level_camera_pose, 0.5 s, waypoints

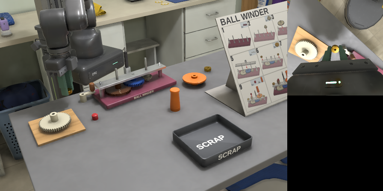R -283 479 940, 0 100 0, 31 0 95, 24. Camera 543, -3 48 87, 100 7 0
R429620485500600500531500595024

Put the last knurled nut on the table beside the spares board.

R419628483499600500583500555000
